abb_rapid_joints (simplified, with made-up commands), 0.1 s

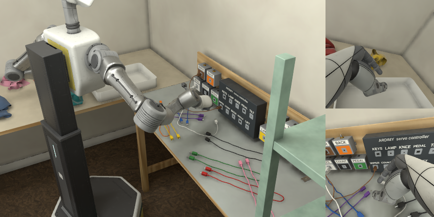R joints -21 76 -14 125 21 -24 101, 489 -419 948, 28 58 -76, 90 -44 0, 12, tips 15 31 134, 17 71 135, 7 47 80, -11 44 71. L joints -39 46 -13 140 -37 -57 150, 380 418 982, 84 -22 -50, -26 -97 0, 12, tips 15 -30 134, 17 -71 136, 7 -47 80, -11 -44 71. Torso joints 790. Base. Camera -676 -1547 1916, 54 67 -52, 76 -65 -4
T_ROB_R: MoveAbsJ [-21.1,75.9,-13.7,124.6,21.5,-23.8,101.0], v10, fine, tool0;
T_ROB_R: g_MoveTo 11.7;
T_ROB_R: Set_thumb [15.3,30.9,133.8];
T_ROB_R: Set_index [16.7,70.9,135.3];
T_ROB_R: Set_middle [6.7,46.7,79.7];
T_ROB_R: Set_ring [-10.8,43.5,71.2];
T_ROB_L: MoveAbsJ [-39.3,45.8,-13.4,140.0,-37.4,-57.0,150.4], v10, fine, tool0;
T_ROB_L: g_MoveTo 12.3;
T_ROB_L: Set_thumb [15.2,-30.3,134.0];
T_ROB_L: Set_index [16.8,-70.7,135.5];
T_ROB_L: Set_middle [6.6,-46.8,80.3];
T_ROB_L: Set_ring [-11.1,-43.6,71.5];
Set_torso [790.3];
Set_base [0.0,0.0,0.0];

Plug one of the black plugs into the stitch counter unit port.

T_ROB_R: MoveAbsJ [-18.3,86.7,-23.2,114.4,30.7,-2.8,93.4], v500, fine, tool0;
T_ROB_R: g_MoveTo 12.0;
T_ROB_R: Set_thumb [15.2,31.0,133.8];
T_ROB_R: Set_index [16.5,70.6,135.2];
T_ROB_R: Set_middle [6.6,46.8,80.0];
T_ROB_R: Set_ring [-10.8,43.5,71.3];
T_ROB_L: MoveAbsJ [-39.2,45.7,-13.4,139.8,-37.5,-57.0,150.4], v10, fine, tool0;
T_ROB_L: Set_thumb [15.5,-30.0,134.0];
T_ROB_L: Set_index [16.7,-70.4,135.5];
T_ROB_L: Set_middle [6.4,-47.0,79.9];
T_ROB_L: Set_ring [-11.1,-43.6,71.6];
Set_torso [791.2];
